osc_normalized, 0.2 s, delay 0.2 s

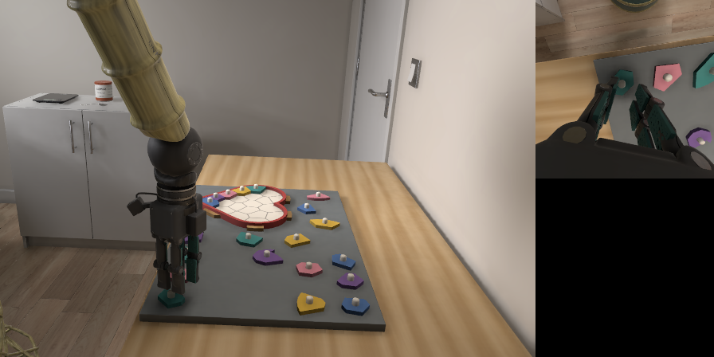R 443 -508 865, 1 1 -100, 85 53 1, 30. Base. Camera 163 -1203 1310, 52 79 -33, 84 -54 4

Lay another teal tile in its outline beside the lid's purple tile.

[-0.004, -0.002, -0.003, 0.000, 0.000, 0.000, 0.47, 0.000, 0.000, 0.000]
